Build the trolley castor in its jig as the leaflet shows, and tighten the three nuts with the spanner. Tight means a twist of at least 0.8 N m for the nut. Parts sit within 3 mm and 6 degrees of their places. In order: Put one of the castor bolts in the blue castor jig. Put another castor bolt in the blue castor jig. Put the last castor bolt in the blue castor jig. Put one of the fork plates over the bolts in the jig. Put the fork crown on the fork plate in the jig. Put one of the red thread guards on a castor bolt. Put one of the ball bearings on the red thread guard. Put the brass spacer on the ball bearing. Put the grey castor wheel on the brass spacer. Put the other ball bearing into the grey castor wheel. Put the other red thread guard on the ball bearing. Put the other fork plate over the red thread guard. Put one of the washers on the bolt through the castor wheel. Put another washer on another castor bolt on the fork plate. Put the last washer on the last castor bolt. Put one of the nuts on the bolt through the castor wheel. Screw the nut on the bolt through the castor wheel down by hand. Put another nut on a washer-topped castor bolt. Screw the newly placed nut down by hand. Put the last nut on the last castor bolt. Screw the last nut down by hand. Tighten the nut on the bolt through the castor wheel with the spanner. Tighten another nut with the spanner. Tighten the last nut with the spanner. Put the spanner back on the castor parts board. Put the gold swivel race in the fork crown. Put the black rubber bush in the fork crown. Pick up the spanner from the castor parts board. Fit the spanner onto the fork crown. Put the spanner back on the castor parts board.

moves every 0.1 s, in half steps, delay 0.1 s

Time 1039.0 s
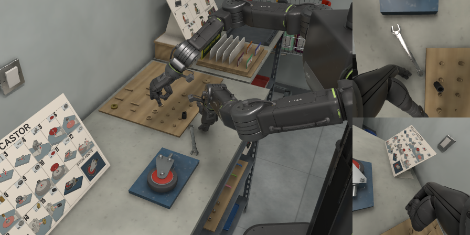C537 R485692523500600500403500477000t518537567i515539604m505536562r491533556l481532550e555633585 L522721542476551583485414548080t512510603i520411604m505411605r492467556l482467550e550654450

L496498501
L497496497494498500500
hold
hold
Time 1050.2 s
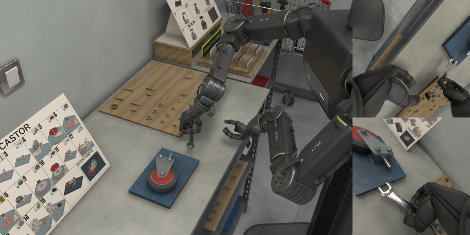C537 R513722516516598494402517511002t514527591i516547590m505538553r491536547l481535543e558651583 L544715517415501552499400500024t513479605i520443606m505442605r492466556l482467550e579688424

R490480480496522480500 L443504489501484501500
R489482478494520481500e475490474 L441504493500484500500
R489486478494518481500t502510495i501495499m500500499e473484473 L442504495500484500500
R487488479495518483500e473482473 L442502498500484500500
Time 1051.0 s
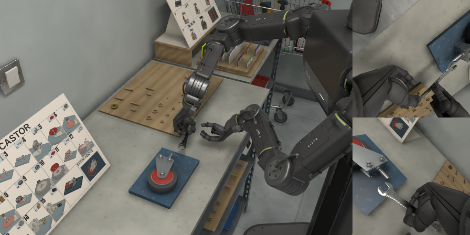C537 R509718510534592483413538531002t515528591i516547591m505538553r491536547l481535543e551647574 L523717515407500536500400500024t513479605i520443606m505442605r492466556l482467550e575687429

R502498496499502499500 L474498504
L489498502500496500500
hold
hold
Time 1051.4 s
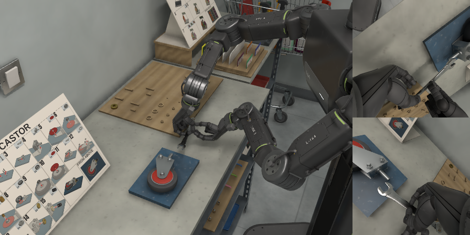C537 R509718509536592481414540532002t515528591i516547591m505538553r491536547l481535543e550646573 L519716516405500532500400500024t513479605i520443606m505442605r492466556l482467550e574685433

hold
L496498501
L487498503
L480498507
L478500509
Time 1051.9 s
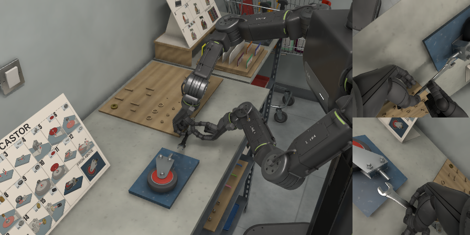C537 R509718509535592481414540532002t515528591i516547591m505538553r491536547l481535543e550646573 L518716517405500532500400500024t513479605i520443606m505442605r492466556l482467550e574685434

L480500507
L483498507
L490498504
hold
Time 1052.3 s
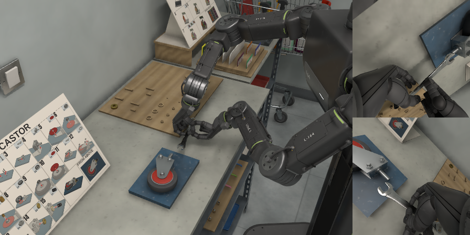C537 R509718509535592481414540532002t515528591i516547591m505538553r491536547l481535543e550646573 L513717518405500532500400500024t513479605i520443606m505442605r492466556l482467550e572684436

hold
hold
Lt500494500i500506500m500505500
hold
Lt500494500i500506500m500505500
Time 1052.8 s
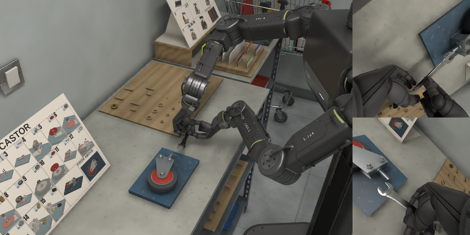C537 R509718509535592481414540532002t515528591i516547591m505538553r491536547l481535543e550646573 L513717519405500532499400500018t513476605i520446606m505445605r492466556l482467550e572684436

Lt500494500i500506500m500505500
Lt500494500i500506500m500505500
Lt500494500i500506500m500505500
Lt500493500i500506500m500505500
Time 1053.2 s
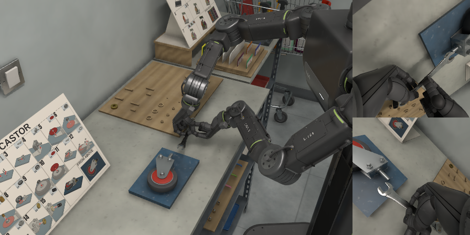C537 R509718509535592481414540532002t515528591i516547591m505538553r491536547l481535543e550646573 L513717519405501532499400500004t513469605i520453606m505451605r492466556l482467550e572684436

Lt500498499i500502499m500505500
Lt500495499i499504499m500502500
Lt501488496i498507498m500503498r500500499l500500499
Lt502480493i498510497m499505497r500500497l501500498
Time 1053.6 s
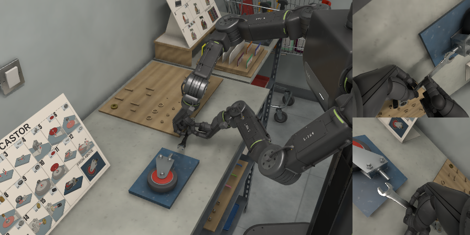C537 R509718509535592481414540532002t515528591i516547591m505538553r491536547l481535543e550646573 L513717519405501532499400500001t513468606i520454606m506454606r492466556l482467550e572684436

Lt502477490i497512495m499508495
Lr500500497l501500498
Lt502479491l501500498
Rt501505497i500497499 Lr500500498
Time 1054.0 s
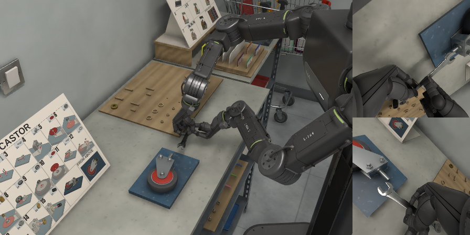C537 R509718509535592481414540532002t515528591i516547591m505538553r491536547l481535543e550646573 L513717519405501532499400500000t512466605i520454606m505454605r492466552l483467548e572684436

Rt500500499i500499500 Lr500500498l500500498
Rt500499500i500501500
Rt500498500i500502500 Lr500500498l500500498
Rt500498500i500503500
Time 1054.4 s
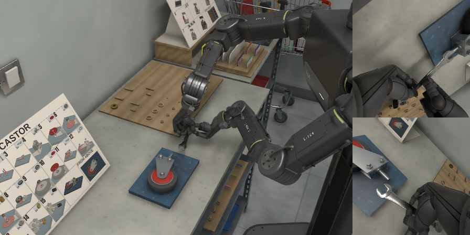C537 R509718509535592481414540532003t515527591i516548592m505538553r491536547l481535543e550646573 L513717519405501532499400500000t512466605i519454606m505454605r492467550l482467546e572684436

Rt500497500i500503500
Rt500493501i499509500m500499504r500498502l500499502 Li498513495r500499499l500499499
Rm500498506r500499502l500499503
Rt499497499i498506500m500499506r500499505l501498504
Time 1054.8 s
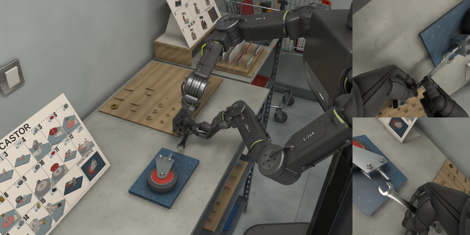C537 R509718509535592481414540532012t514521592i516555592m505537555r491535548l481535544e550646573 L513717519405501532499400500000t513466605i521454606m505454605r492466549l482467544e572684436

Rm500500505l500500503 Lr499499499l500499499
Rt500500499m500500504l500500501
Rr500500502l500500501
hold
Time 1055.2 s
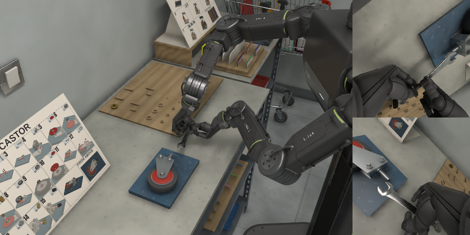C537 R509718509535592481414540532015t514520591i514559592m505536561r491535553l481534548e550646573 L513717519405501532499400500000t513466605i521454606m505454605r491465548l482465543e572684436

Rr500500502l501500501 Lr500499499
Rl501500501
hold
R501492499r500499501
R499478499l500499501e490476498
R496462498501498501500e486454502
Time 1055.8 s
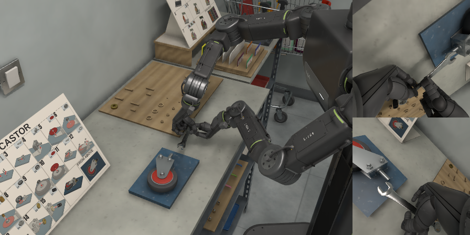C537 R509717509536592481414540532015t514520591i514559591m505536562r491534555l482534549e550646573 L513717519405501532499400500000t513466605i521454606m505454605r491464547l482465543e572684436

R495448497501492504500e484442503
R489442494502482509500e488446505
R481440490502472514500e491456502
R471448485502464517500 L499498496
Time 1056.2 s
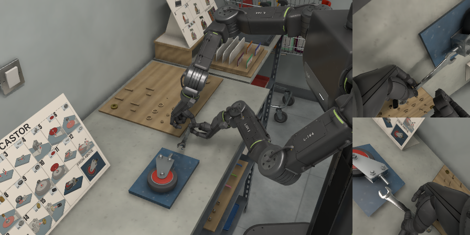C537 R507709509533593484411536526015t514520591i514559591m505536562r491534556l482533550e547637574 L513717519405501532499400500000t513466605i521454606m505454605r491464547l482465543e572684436

R460458482502460520500 L492498494
R452470479500458521500 L485500489
R446480475500458521500 L481500487500502500500
R442486474500458521500 L477500486
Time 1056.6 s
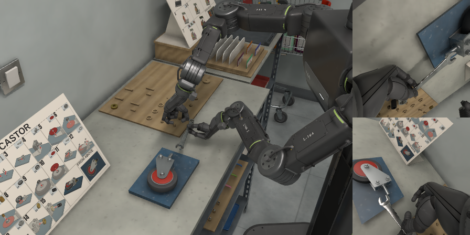C537 R499702506525597492403525503015t514520591i514559591m505536562r491534556l482533550e546633574 L511717518405501532499400500000t513466605i521454606m505454605r491464547l482465543e571683436

R441488475501458523500 L474498486499502499500
R443490475501458523500 L472498487500502497500t503480492i496513494
R446492475501458523500 L472500487
R446492475500458521500 L474500486499502499500
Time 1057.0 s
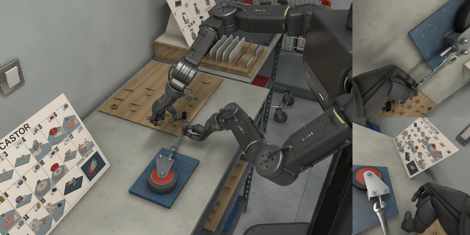C537 R488700502514599498403513478015t514520591i514559591m505536562r491534556l482533550e544633570 L506717515406502534498400500000t513466605i522455606m505454605r491464547l482465543e569682434

R448494474500458521500 L475500484499502499500
R450494477500464518500 L477500486
R459494480499476514500 L481500487500502500500
R471494485499488508500 L486498491500502500500
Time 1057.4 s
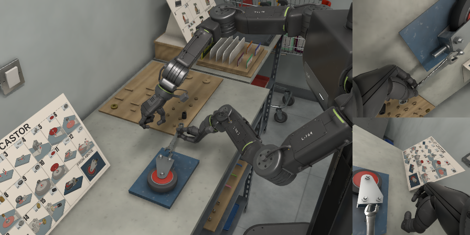C537 R478700498503600500410503456015t514520591i514559591m505536562r491534556l482533550e543633566 L501718513406503534497400501000t513466605i522455606m505454605r491464547l482465543e567680433

hold
R497498497500498503500 L500498497
hold
hold
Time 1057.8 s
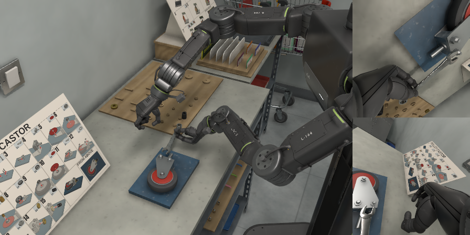C537 R475699497500600500412500452015t514520591i514559591m505536562r491534556l482533550e542634564 L500718512406503535497400501000t513466605i522455606m505454605r491464547l482465543e567680432

hold
hold
R503498497 L493498504501496499500
L484500509503492500500t503479491i495513494
L477500510506488500500
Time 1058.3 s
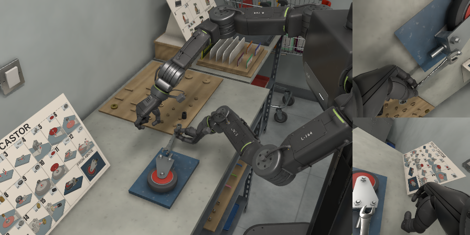C537 R475699497500600500412500452015t514520591i514559591m505536562r491534556l482533550e542634564 L500718513406503535497400500000t513466605i522455606m505454605r491464547l482465543e567680433

L477502507506486500500e491490532
L484502503506488500500e489486523
L490502498504488499500e488488516
Le492492509
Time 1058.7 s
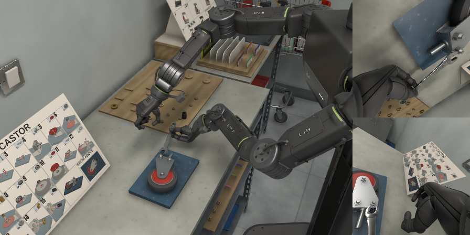C537 R475699497500600500412500452015t514520591i514559591m505536562r491534556l482533550e542634564 L495718514404502527497400497000t513466605i522455606m505454605r491464547l482465543e566678438

L499500496
hold
hold
hold
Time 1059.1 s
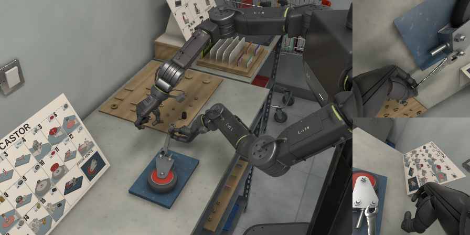C537 R475699497500600500412500452015t514520591i514559591m505536562r491534556l482533550e542634564 L494719514403502524497400496000t513466605i522455606m505454605r491464547l482465543e565677439

L499498496
L498496494499500501500e493492498
L496496490e490490495
L497498487
L495498486t504479491i495514494
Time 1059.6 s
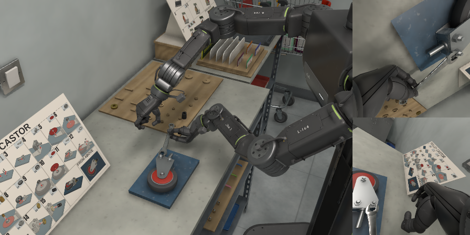C537 R475699497500600500412500452015t514520591i514559591m505536562r491534556l482533550e542634564 L494718513403502524497400496000t513466605i522455606m505454605r491464547l482465543e564677438

L495498486
L495498488
L498498491
L499498493i494515493
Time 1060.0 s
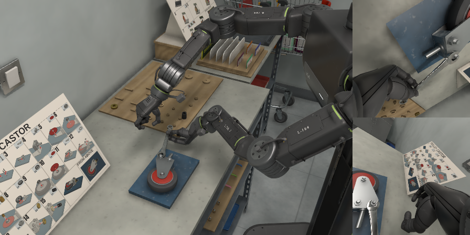C537 R475699497500600500412500452015t514520591i514559591m505536562r491534556l482533550e542634564 L493719511403502524497400496000t514466605i523455606m505454605r491464547l482465543e563676436

L499498493
Li496514494
Li502512496
hold
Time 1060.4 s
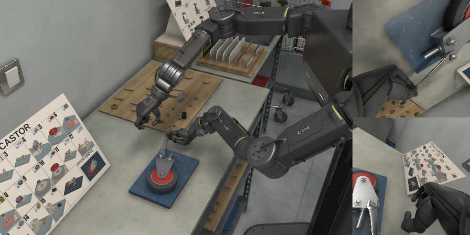C537 R475699497500600500412500452015t514520591i514559591m505536562r491534556l482533550e542634564 L492719510403502524497400496000t512466605i515455606m505454605r491464547l482465543e563676436

hold
Lt502480492i497514494
hold
L504498496501502501500
L510498494501510501500
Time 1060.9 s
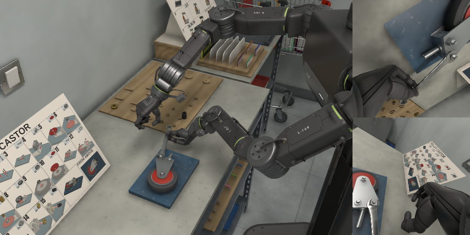C537 R475699497500600500412500452015t514520591i514559591m505536562r491534556l482533550e542634564 L492719510403502524497400496000t514466605i521455606m505454605r491464547l482465543e563676436

L518498490500516500500
L523498487500522500500
L525498486500524500500
L525500486500524500500
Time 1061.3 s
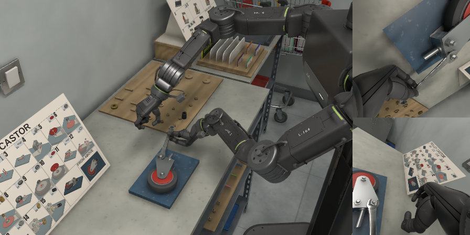C537 R475699497500600500412500452015t514520591i514559591m505536562r491534556l482533550e542634564 L494719509405502532497400496000t514467605i521455606m505454605r491464547l482465543e563676431

L524500484500524500500
L525500483499524501500
L524498484500524500500
L518498487500516500500
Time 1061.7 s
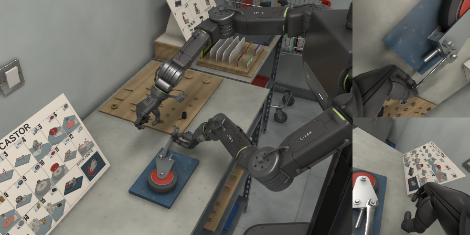C537 R475699497500600500412500452015t514520591i514559591m505536562r491534556l482533550e542634564 L498719508411502545496400497000t513467605i521456606m505454605r491464547l482465543e562675423

hold
Lt501478491m500507496
hold
hold
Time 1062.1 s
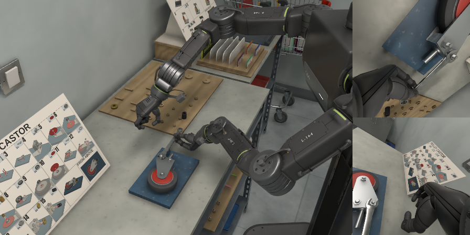C537 R475699497500600500412500452015t514520591i514559591m505536562r491534556l482533550e542634564 L500719507414502552496400497000t513467605i521455606m506454605r491464547l482465543e562674420

L512500489500510500500
L519500483500520500500
L525500478500526500500
L525498478500526500500
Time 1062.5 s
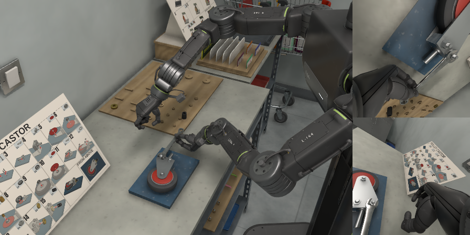C537 R475699497500600500412500452015t514520591i514559591m505536562r491534556l482533550e542634564 L501719507417502556496400497000t513466605i521455606m507454605r491464547l482465543e562673417

L519498483499518501500
L512500489500510500500
hold
hold
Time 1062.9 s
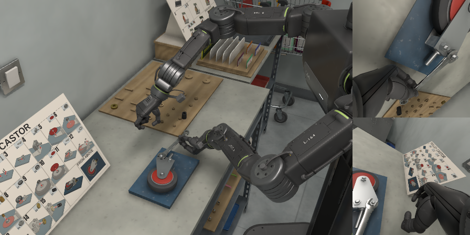C537 R475699497500600500412500452015t514520591i514559591m505536562r491534556l482533550e542634564 L504719504424502565496400498000t513466605i521455606m507454605r491464547l482465543e561671412

hold
L506498495500502500500
L511498488500510500500
L518496481500518500500
L523496475499526501500
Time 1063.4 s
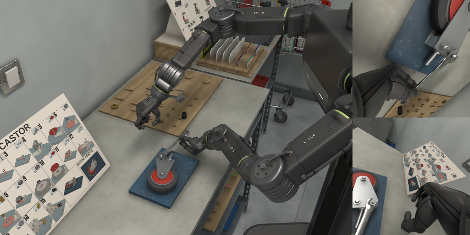C537 R475699497500600500412500452015t514520591i514559591m505536562r491534556l482533550e542634564 L504719504426502567495400498000t513466605i521455606m507454605r491464547l482465543e561670411

L522498473499526501500
L517498480500520500500
hold
hold
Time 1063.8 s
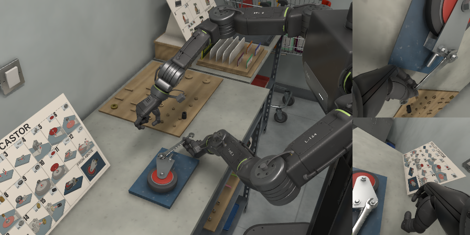C537 R475699497500600500412500452015t514520591i514559591m505536562r491534556l482533550e542634564 L507719501436502577495400499000t513466605i521455606m507454605r491464547l482465543e559665405

hold
hold
L511500485501510501500
L516500478501520501500
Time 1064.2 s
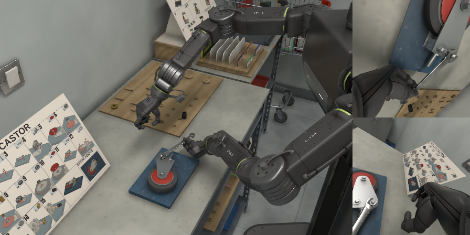C537 R475699497500600500412500452015t514520591i514559591m505536562r491534556l482533550e542634564 L508718501437502578495400498000t513466605i521455606m507454605r491464547l482465543e559664404

L520502472499526501500
L519500470499526501500
L517500474500520500500
L513500481500510500500m498506498
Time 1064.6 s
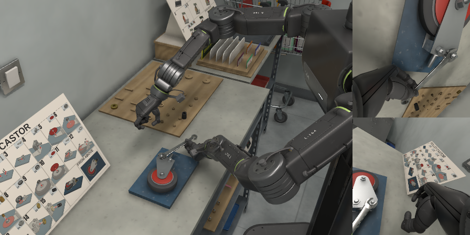C537 R475699497500600500412500452015t514520591i514559591m505536562r491534556l482533550e542634564 L510719499448502585496400499000t513466605i521455606m506455605r491464547l482465543e557659401

Li497508497m499506498
hold
Lm499507497
Lt502486494m499506497
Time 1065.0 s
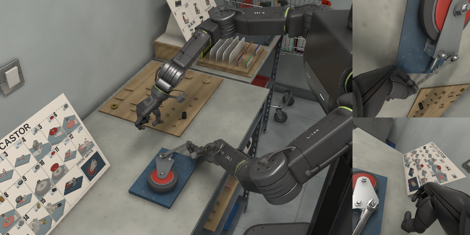C537 R476699496500600500412500452015t514520591i514559591m505536562r491534556l482533550e542634564 L511719496451501587496400499000t512461604i519458606m506456604r491464547l482465543e557657400

L503498500t502487494
hold
Lr500500501
Lt503485493
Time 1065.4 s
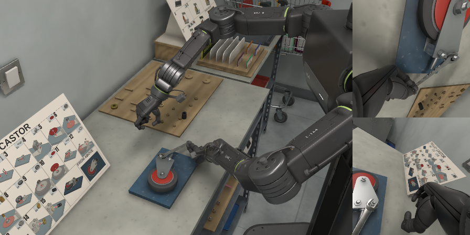C537 R475699497500600500412500452015t514520591i514559591m505536562r491534556l482533550e542634564 L511719496452502587496400499000t512461604i519458606m505457604r491464547l482465543e556657400

hold
Lt503484493m499506497r500499500
L503498503i498509496r500499499
Lm500506497
hold
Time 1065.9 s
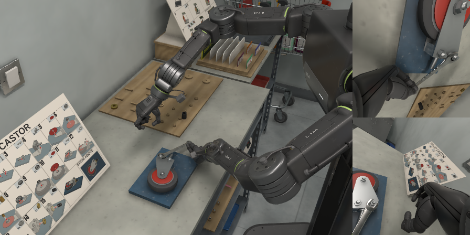C537 R475699497500600500412500452015t514520591i514559591m505536562r491534556l482533550e542634564 L511719497452502587496400499000t512460604i519458605m504457604r492464547l482465543e556657400

hold
L503500503495494497500
L502500506489488491500t502492496i500504498m500501498r500501501l500500501
L504500510484480488500t501507500i501492501m500492501r500501502l500501502
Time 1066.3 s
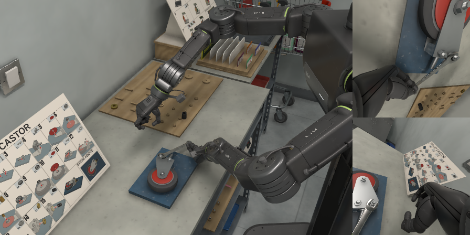C537 R475699497500600500412500452015t514520591i514559591m505536562r491534556l482533550e542634564 L511719497450504586494400501000t512461604i519458605m505457604r492464547l482465543e556657400

L506502513480474483500t500517501i502487500m500487501r500502507l501502506
L505504514476470481500t500517501i500487500m500488501l500501504
L506508516473468478500t500512501
L503512516473466478500r500500502l500500501
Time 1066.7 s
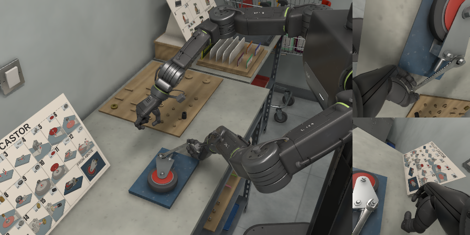C537 R475699497500600500412500452015t514520591i514559591m505536562r491534556l482533550e542634564 L511720499438519576483402511018t512476604i520445606m505444605r492466554l482467548e553654405

L502514514473466478500l500500501
L498516513473466478500l500500501
L496518511474468480500l500500501
L497518508480474483500
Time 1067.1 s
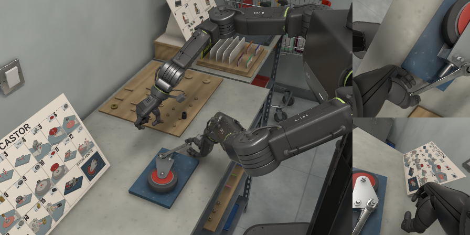C537 R475699497500600500412500452015t514520591i514559591m505536562r491534556l482533550e542634564 L510724500428539558467408522023t513479605i520443606m505442605r492466555l482467549e549653416

L497516508482478486500l501500501
L492508509
L485502510
L479498513499498499500
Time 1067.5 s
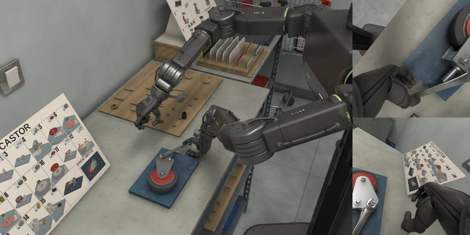C537 R475699497500600500412500452015t514520591i514559591m505536562r491534556l482533550e542634564 L509727502426550545457413526023t513479605i520443606m505443605r492466555l482467550e547653426

L475498514
L477498513
L481498512
L488498508
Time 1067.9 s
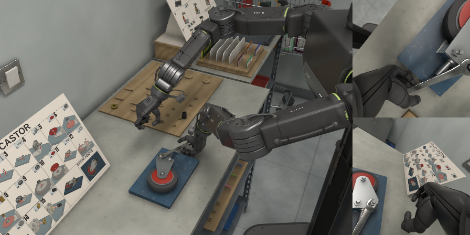C537 R475699497500600500412500452015t514520591i514559591m505536562r491534556l482533550e542634564 L504727505426550544457414526023t513479605i520443606m505443605r492466555l482467550e547652430

hold
hold
hold
hold
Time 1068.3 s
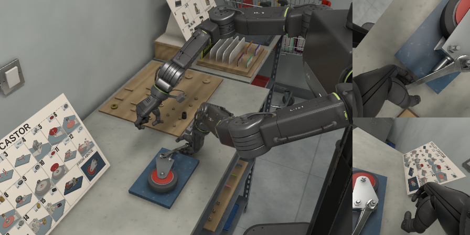C537 R475699497500600500412500452015t514520591i514559591m505536562r491534556l482533550e542634564 L503727505426550544457414526024t513479605i520443606m505442605r492466555l482467550e547652431

hold
L503498497m500500501
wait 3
L500502503t500498500i500502500m500503500
L499504508501500501500t500496500i500504500m500505500
L499502508502502506500t500494500i500506500m500507500
